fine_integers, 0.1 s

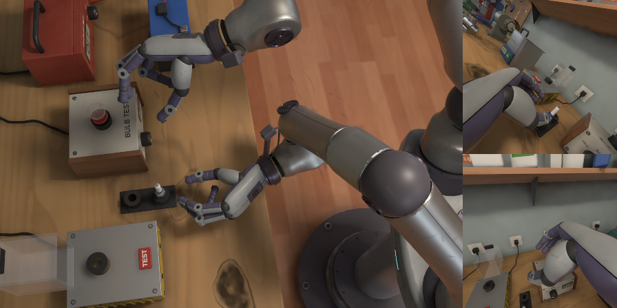R 660 -66 295, 41 56 -72, 90 -37 22, 52, tips 16 17 137, 26 86 138, 5 85 138, -11 31 88. L 598 9 79, 96 -9 -26, -12 -99 -9, 32, tips 17 -27 137, 25 -76 138, 6 -76 138, -11 -30 89. Camera 488 310 988, 3 -39 -92, -100 -7 -1
66008,-6606,29522,-21938,-16107,-10469,5178,1648,1721,13736,2559,8554,13813,550,8544,13770,-1091,3093,8815,59774,905,7853,24844,-2372,19035,3181,1662,-2731,13703,2466,-7565,13807,550,-7558,13776,-1085,-3030,8858

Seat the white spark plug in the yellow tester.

66005,-6602,29423,-21923,-16096,-10466,5151,1654,1727,13737,2574,8555,13811,550,8504,13763,-1089,3098,8830,59776,898,7865,24842,-2380,19034,3114,1665,-2743,13703,2471,-7522,13825,550,-7514,13795,-1092,-3002,8828
